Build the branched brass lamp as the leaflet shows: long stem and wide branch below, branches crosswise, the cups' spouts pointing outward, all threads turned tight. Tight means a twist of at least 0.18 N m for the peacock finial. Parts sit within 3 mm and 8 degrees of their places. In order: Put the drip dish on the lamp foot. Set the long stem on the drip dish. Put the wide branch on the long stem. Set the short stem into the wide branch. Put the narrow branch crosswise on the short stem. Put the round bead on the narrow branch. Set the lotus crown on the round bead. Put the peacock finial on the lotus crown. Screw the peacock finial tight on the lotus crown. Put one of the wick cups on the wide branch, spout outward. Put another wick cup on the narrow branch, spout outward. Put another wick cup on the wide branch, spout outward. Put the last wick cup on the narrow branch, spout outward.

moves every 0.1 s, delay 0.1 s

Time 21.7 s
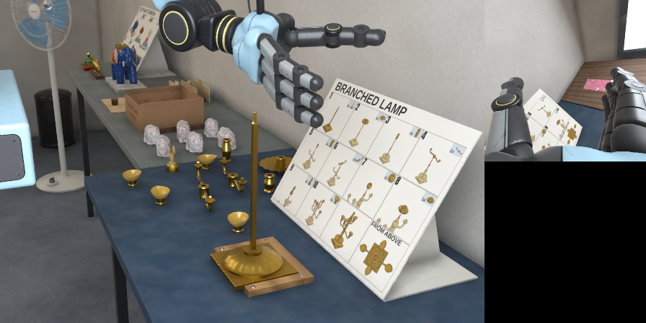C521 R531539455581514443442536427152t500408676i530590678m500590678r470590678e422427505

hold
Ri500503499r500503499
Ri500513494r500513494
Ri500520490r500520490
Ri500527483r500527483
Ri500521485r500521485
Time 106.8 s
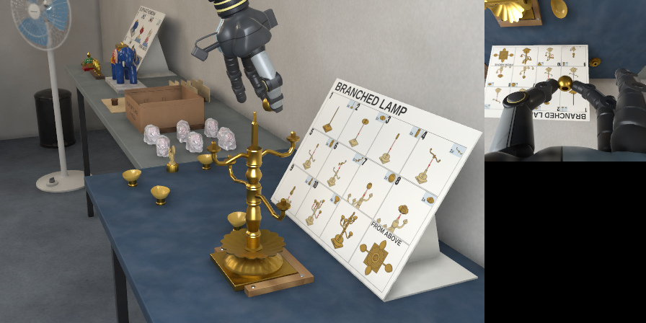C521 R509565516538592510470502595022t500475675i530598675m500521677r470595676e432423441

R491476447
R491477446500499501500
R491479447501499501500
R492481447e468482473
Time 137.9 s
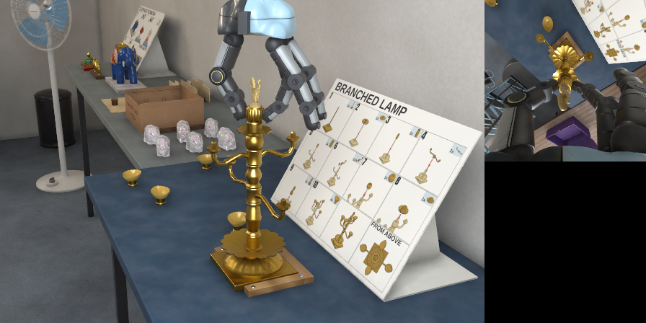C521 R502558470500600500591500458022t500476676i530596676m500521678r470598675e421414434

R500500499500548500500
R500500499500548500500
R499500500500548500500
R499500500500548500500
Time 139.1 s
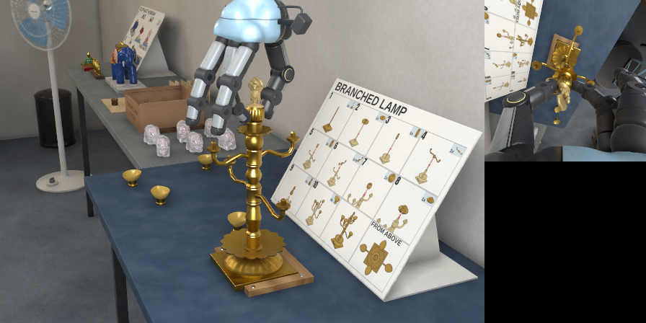C521 R501558470500600500420500440022t500475675i530595676m500520678r470596676e414415452

R499500500500510500500
hold
Rt500507498i500499501m500491497r500498501
Rt500508498m500490497
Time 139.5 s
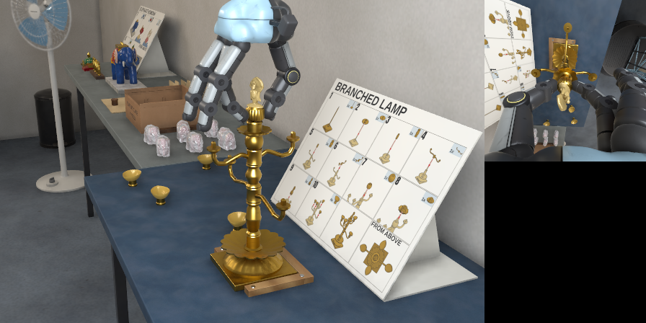C521 R501558470500600500409500458022t500475675i530595676m500520678r470596676e413415454

R500500499500499500500t500504499m500495499r500499500
R500500500500497500500t500501500i500500499m500499500r500501499
R500500500500490500500t500500499m500501500
R500500499500481500500t500499500i500501499
R500500499500469500500m500501500
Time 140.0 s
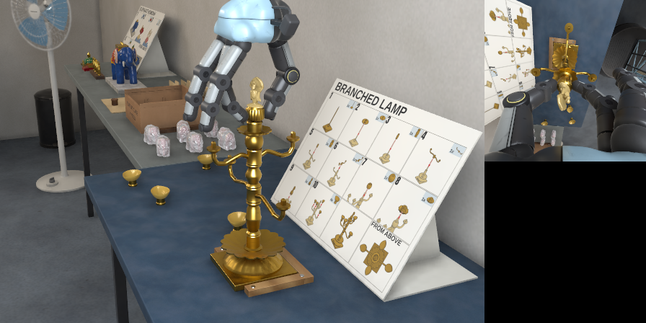C521 R501558470500600500412500452025t500474676i530594676m500522678r470595676e413415453

R500500499500459500500t500498500m500502500
R500500500500453500500t500495500i500504499m500505500r500504499
R500500500500451500500t500494500i500516492m500506500r500516492
R500500500500451500500i500520488r500520488
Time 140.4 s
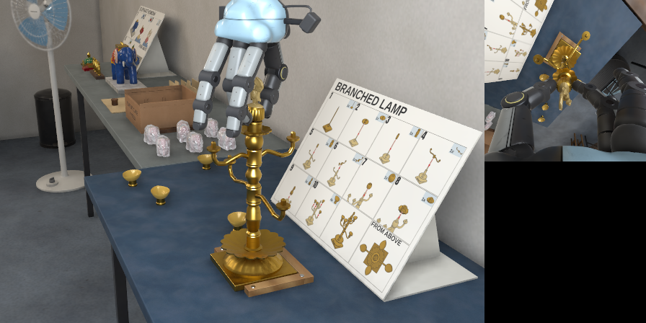C521 R501558470500600500449500414030t500471676i530597675m500524678r470597675e415415449

R501499499500452500500t500499500i500517489r500516489
R501499500500452500500t500501500i500514490r500513490
R501500500501452500500i500509493r500509493
R500500500501452500500i500506495r500506495
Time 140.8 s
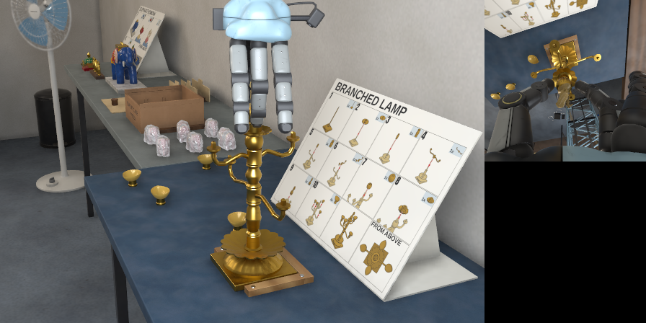C521 R501558470500600499516499401038t500468676i530619662m500528678r470618662e417414443

R500500500500453500500e507499482
R500499500500452500500i500503497
R501500500500452500500r500501499
R501500500500452500500
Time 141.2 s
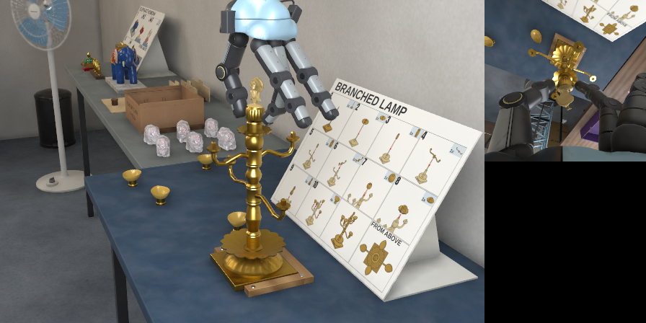C521 R501558470501600500576499435037t500468676i530624658m500529678r470624658e420414436

R500500501500452500500i500503497
R500500501500452501500
R500500500500453501500
R500500500500453500500
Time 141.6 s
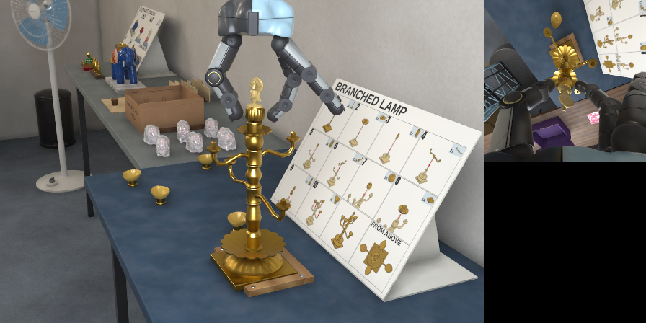C521 R502558470500600500600500498037t500468676i530622659m500529678r470624657e422414430

R499500500500452500500
R499500501500452500500
R500500501500452501500
R499500500500451501500
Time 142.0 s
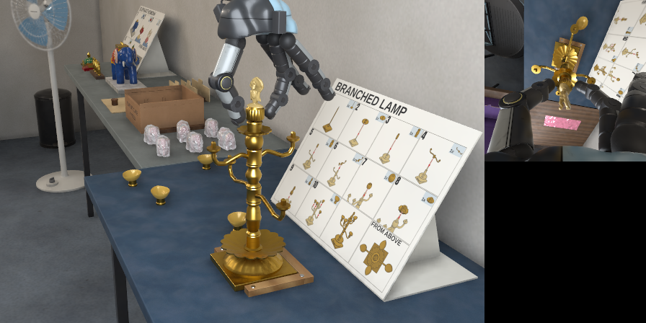C521 R502558470501600500578500562037t500468676i530622659m500529678r470624657e425415425

R499500500500450500500e508504480
R499500500500450500500
R500500500500450500500
R500500500500450500500
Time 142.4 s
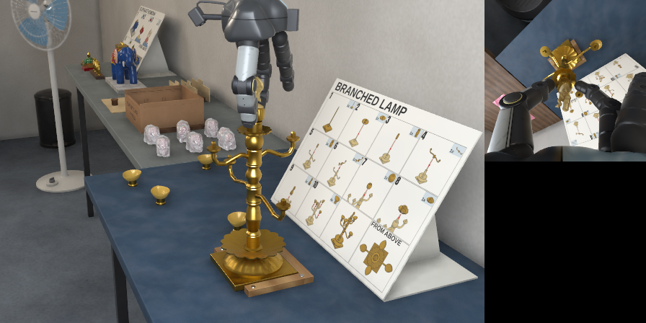C521 R501558470500600500518500598037t500468676i530622659m500529678r470624657e428417417

R499500499500450500500
R499500499500450500500
R500500500500450501500
R500501500500450501500
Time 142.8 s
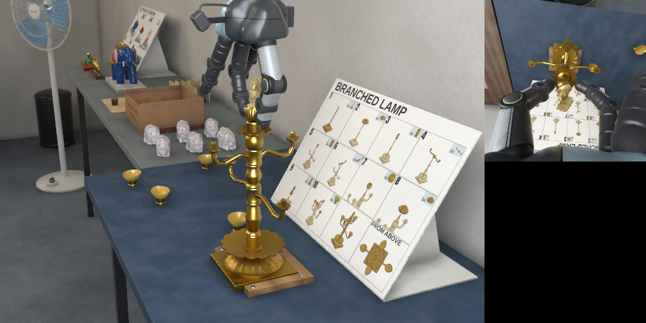C521 R501558470501600500448501585037t500468676i530622659m500529678r470624657e431419410

R500500499500450500500
R499500499500450500500e512511476
R499500500500450500500
R500501499500451500500
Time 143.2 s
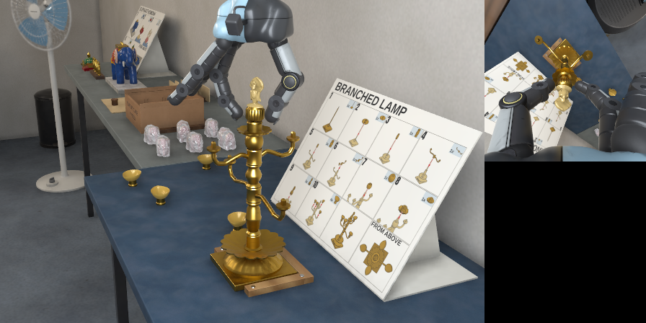C521 R501558470500600500404501529037t500468676i530622659m500529678r470624657e436423401

R500500499500451500500
R500500499500450500500
R501500500500455501500
R501500500500464501500
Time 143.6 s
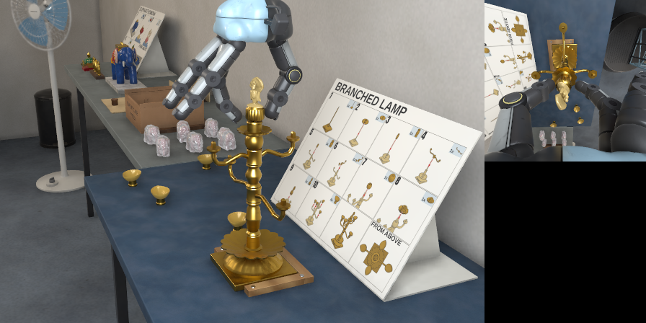C521 R501558470501600500409500459037t500468676i530622659m500529678r470624657e441428391

R500500500500477500500
hold
R499500500500498500500
hold
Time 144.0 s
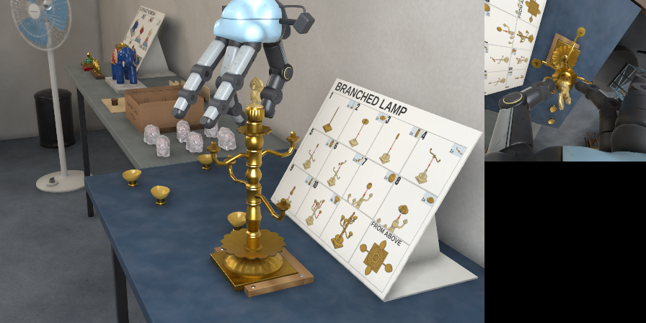C521 R501558470500600500430500429037t500468676i530622659m500529678r470624657e444432387

R500500500
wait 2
R500500500500502500500t500502500i500502498m500498500
R500500500500505500500t500505500m500495500
R500500500500513500500t500505500
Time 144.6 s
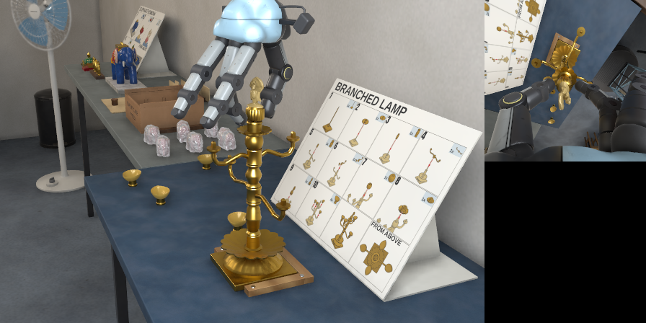C521 R501558470500600500429500430036t500469676i530622659m500528678r470624657e444432387

R500500500500523500500t500505500m500495500
R499499501500535500500t500505500m500495500
R499499501500545500500t500502499m500496499r500499501e489486518
R500500500500549500500t500506498i500499500m500492497r500494505
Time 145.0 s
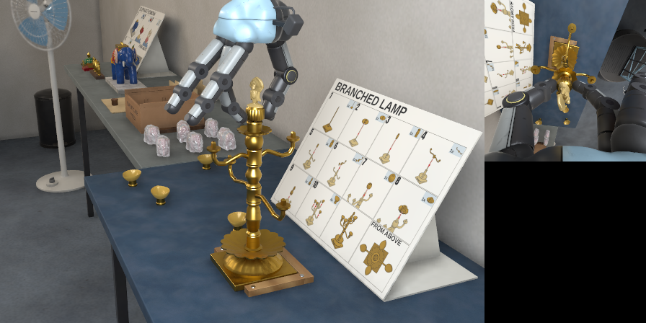C521 R501558470500600500411500455026t500473676i530621660m500522678r470624657e441429391

R500500499500550500500t500510496i500496504m500487494r500493506
R500500500500550500500i500493505r500492506
R499499500500550500500t500511497i500493505m500487496r500492506
R499499499500550500500i500492506r500492506
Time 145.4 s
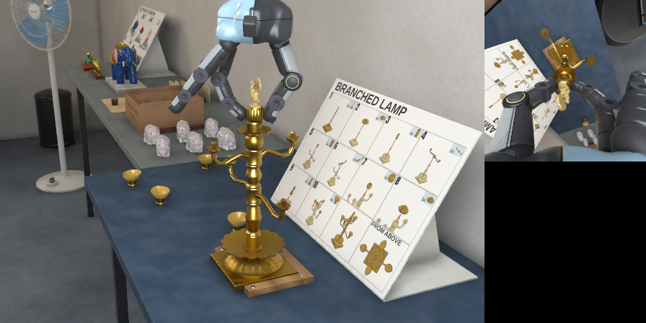C521 R501559470500600500403500524022t500474676i530616665m500520677r470618663e437423400

R499499499499551500500i500492505r500492505
R499499500499551500500i500494504r500492505
R499500500500550500500r500492505
R499499499500550500500i500496502m500487495r500492505
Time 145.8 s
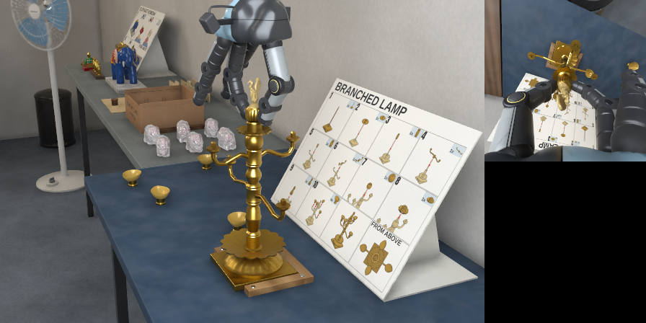C521 R501558470500600500444500583022t500474676i530606671m500520677r470608669e432419410

R498499499500550500500i500497502r500492504e491495516
R498500500500550500500
R498500500500550500500i500497501r500495502
R498500500500550500500i500499500m500486495r500496502
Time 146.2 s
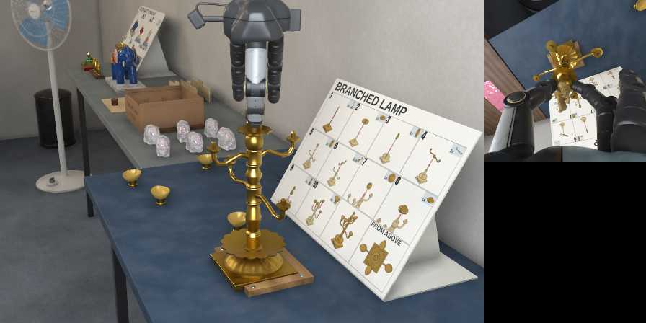C521 R502558470500600500513500599022t500475676i530604673m500520677r470598675e428417416

R498500500500550500500
R498499500500549500500i500497501
R498500500500548501500
R498500501500548501500i500496502
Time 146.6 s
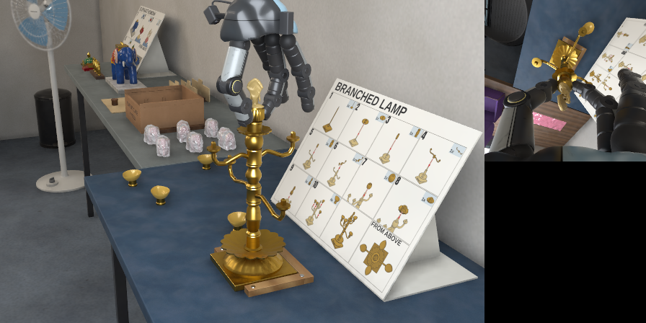C521 R502558470501600500575499566022t500475676i530601674m500521678r470595676e425415424

R499500501500548500500i500496502
R499500501500548500500
R499499501500548500500
R499499501500548500500
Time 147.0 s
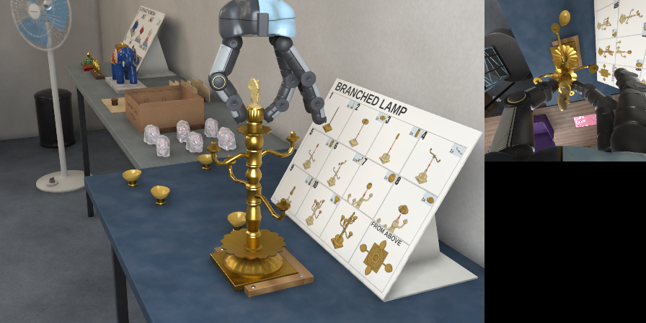C521 R502559470500600500600500503022t500475676i530596676m500521678r470594677e422414430

R499499500500548500500e495499512
R499500500500548500500
R499500500500548500500
R499499501500548500500
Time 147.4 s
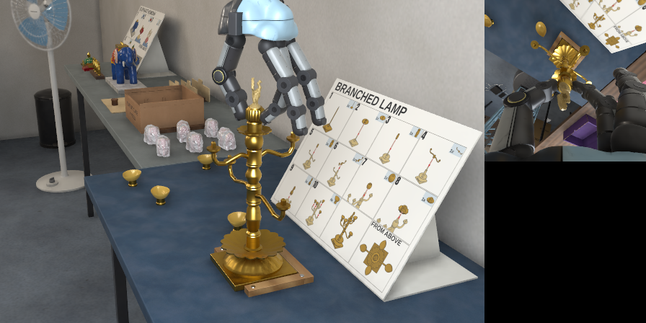C521 R501559469500600500579500439022t500475676i530595676m500521677r470594677e420414436

R499499501500548500500
R499499500500548500500
R499499500500548500500
R500500500500548500500
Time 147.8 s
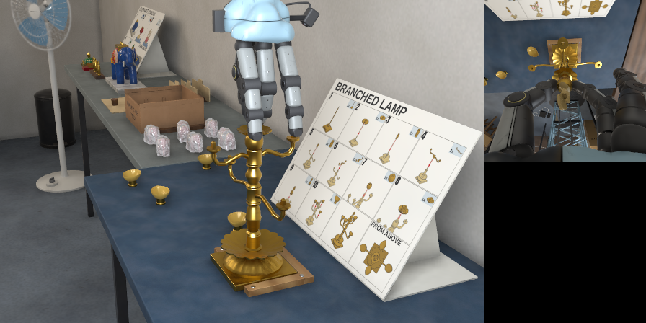C521 R501559470500600500521500402022t500475676i530595676m500521677r470594677e417414442

R500499500500548500500
R499499500500548500500
R499500500500548500500e495501512
R499499499500547500500
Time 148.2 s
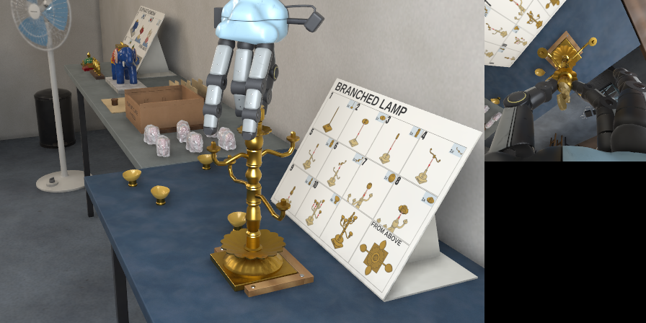C521 R501559470500600500454500411022t500475676i530595676m500521677r470594677e415414449

R500499499500541500500
R499499499500533500500
R499499499500519500500
R500499499500507500500
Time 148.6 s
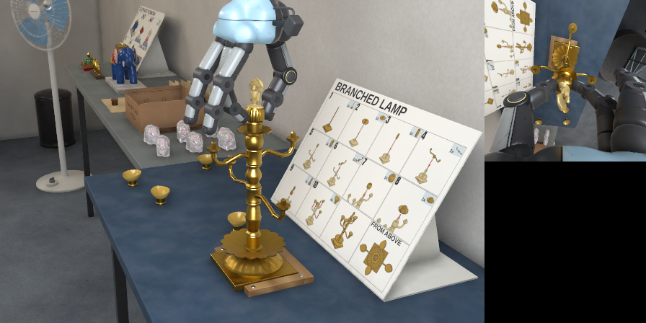C521 R501559470500600500412500452022t500475676i530595676m500520677r470594677e413415453

hold
hold
R499499499499498500500t500506498m500492498
R499499499499495500500t500501500m500499500
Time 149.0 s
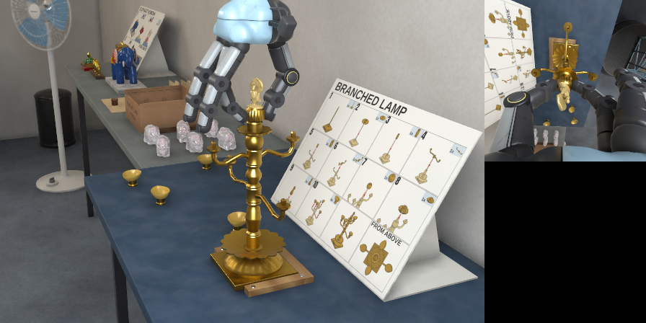C521 R501559470500600500409500458022t500475676i530595676m500520677r470594677e413415454

R500499499500486500500t500499500m500501500
R500500498500476500500
R500500499500464500500t500499500m500501500
R499500500500455500500m500501500
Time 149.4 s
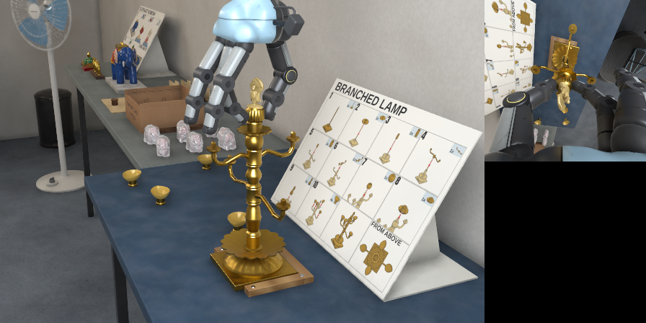C521 R501558470500600500418500442025t500473676i530595676m500521678r470594677e413415453

R500500500500451500500t500496500m500505500
R500500499500451500500t500495499i500514492m500507500r500515492
R501500500500452500500i500519489r500520489
R500499500500452500500t500499499i500519488r500523485
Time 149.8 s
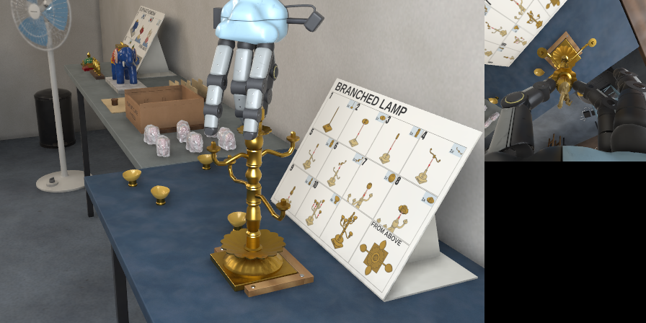C521 R501559469501600500472500404033t500470676i530598675m500526678r470598675e415414447

R501499500500452501500i500515489r500515489
R501500500500452501500t500501500i500511491r500510492
R501500500500452500500i500508494r500506495e507500482
R500500500501452500500
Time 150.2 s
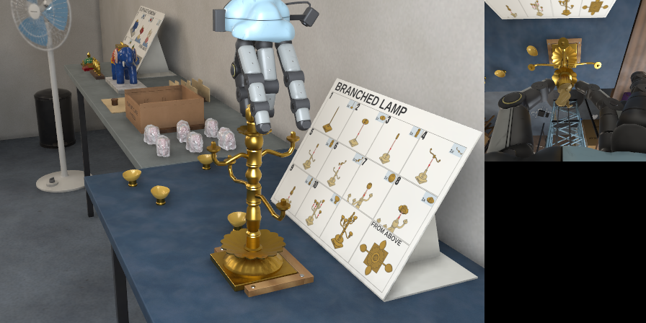C521 R501558470500600499540499408038t500468676i530620661m500529678r470621660e418414441

R500499500501453500500i500502499r500502498
R500500501500453500500
R500500501500452500500
R500500500500452500500
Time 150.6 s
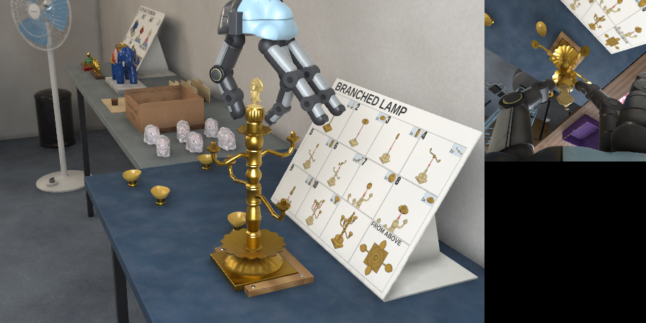C521 R501558470501600500589499454037t500469676i530624658m500529678r470624657e420414434

R500500500500452500500i500502498
R500500501500452501500
R500500501500452501500
R500500500500452500500i500503497
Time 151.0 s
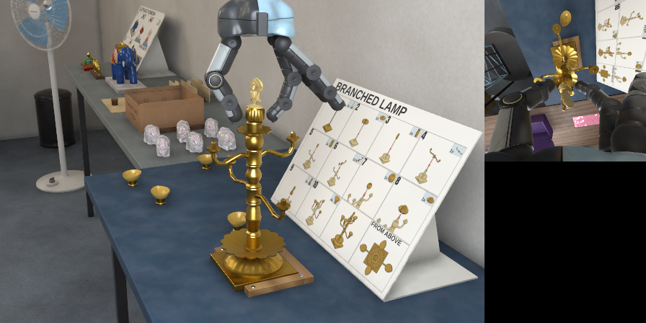C521 R501558470500600500597500522037t500469676i530623659m500529678r470624657e423414429

R499500500500452500500
R499500500500452500500
R499500500500451500500e509504480
R499500500500450500500
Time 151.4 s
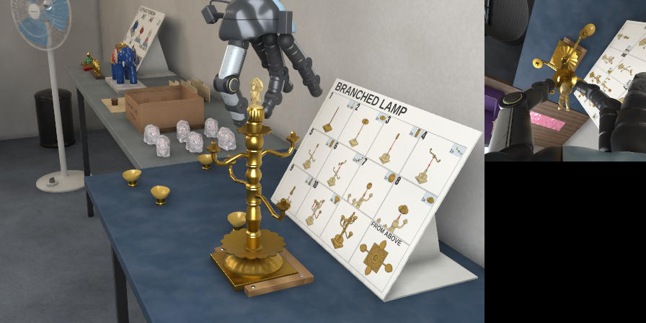C521 R501558470501600500560500580037t500469676i530623659m500529678r470624657e425415423

R500499500500450500500
R500500500500450501500
R499501500500450501500
R499500499500450500500
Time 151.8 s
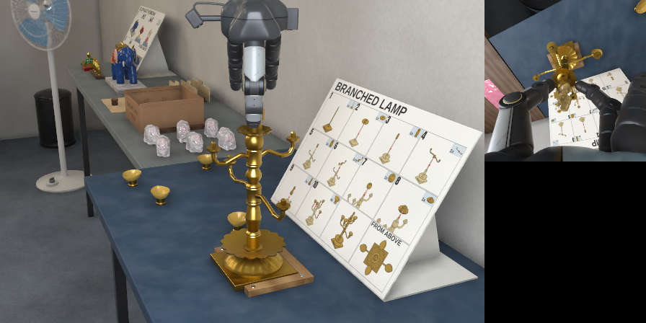C521 R501558470500600500492500600037t500469676i530623659m500529678r470624657e429417415

R499500500500450500500
R499500500500450500500
R500501500500450500500
R500500499500450500500
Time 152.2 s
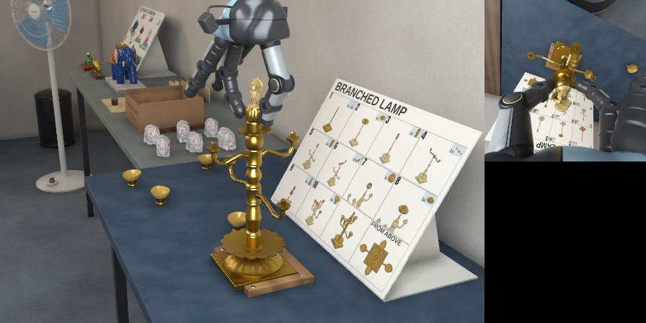C521 R501558470500600500428500570037t500469676i530622659m500529678r470624657e433420407

R500500499500451500500e513513476
R500500499500451500500
R500500499500450500500
R500500500500450500500
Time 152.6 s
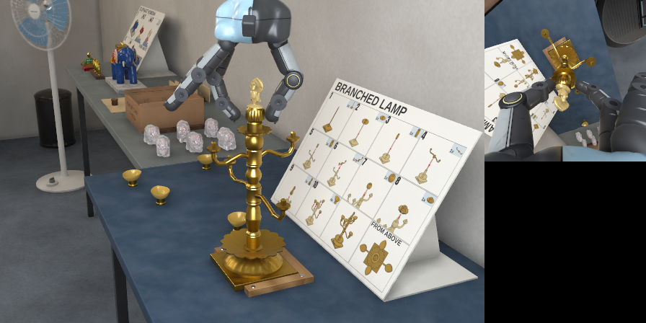C521 R501558470501600500400501505037t500469676i530622659m500529678r470624657e437424397

R500500500500451501500
R500501499500459501500
R500500500500469500500
R500500500500482500500
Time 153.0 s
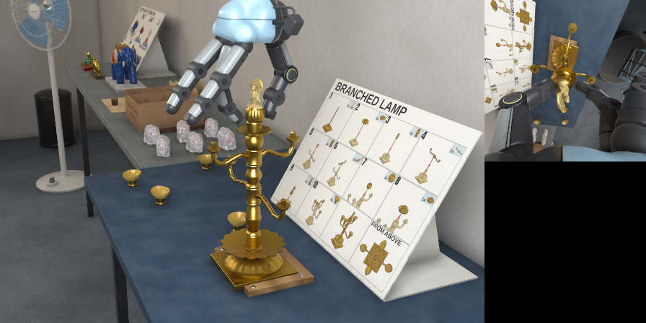C521 R501558470500600500419500441037t500469676i530622659m500529678r470624657e442431388

hold
hold
hold
hold
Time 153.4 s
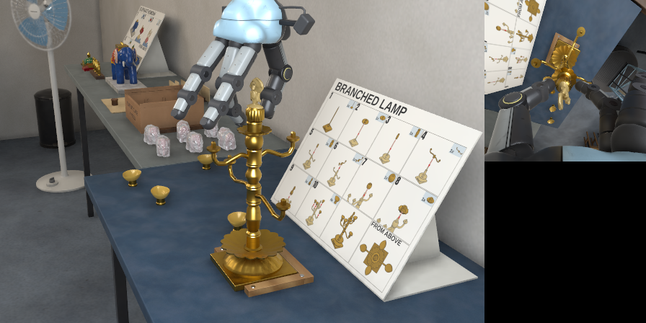C521 R501558469500600500430500429037t500469676i530622659m500529678r470624657e444432386

R500500500500502500500t500503500i500502498m500497500
R500500500500505500500t500504500m500495500
R499500501500513500500t500504500
R499500501500523500500t500504500m500495500
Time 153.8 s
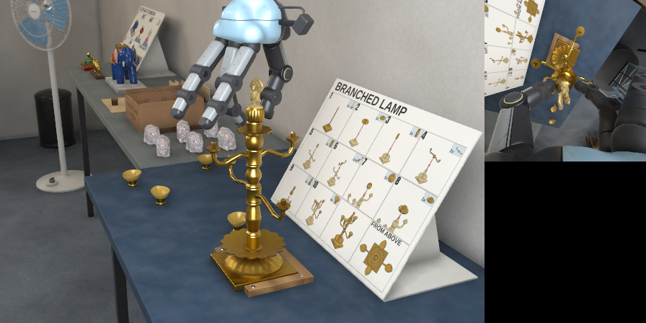C521 R501558470500600500427500431033t500471676i530622660m500527678r470624657e443432387

R500500500500535500500t500499500m500495500
R499500500500545500500t500501500m500498500
R500499500500549499500t500505499i500501499m500494498r500497503
R500499500500550500500t500510497i500497503m500489495r500494505e488486521
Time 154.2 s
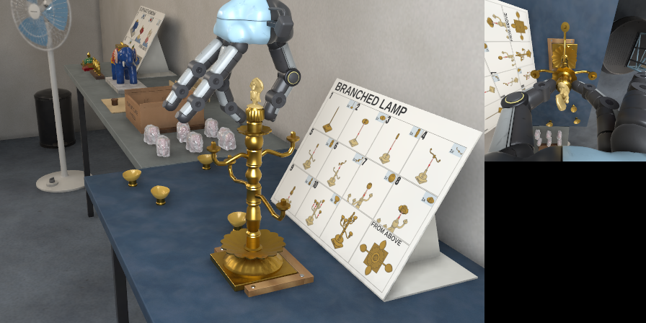C521 R501559470500600500404500471027t500471676i530621660m500522678r470624657e440427393

R500500500500550500500t500511497i500493505m500487495r500493506
R500500499500550500500t500512496i500492506m500487495r500492506
R499499499500550500500i500492506r500492506
R499500499500551500500i500492505r500492506
